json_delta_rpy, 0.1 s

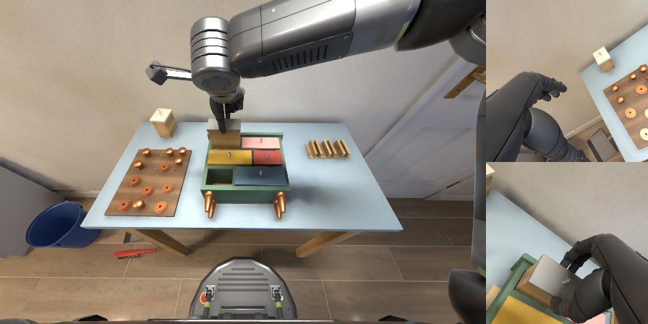R 489 54 177, -1 -1 -100, 100 0 -1, 41, tips 15 18 124, 24 74 125, 7 74 125, -10 42 56, -22 42 51. L 328 419 367, 0 0 -100, -100 0 0, 96, tips 15 12 123, 21 -106 124, 4 -106 125, -13 -107 122, -28 -104 102. Base. Head 0 46. Camera 133 3 468, 60 0 -80, 0 -100 0

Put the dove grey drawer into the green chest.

{"right": {"position": {"x": -0.6, "y": -0.1, "z": -11.1}, "grip": 0.27}}
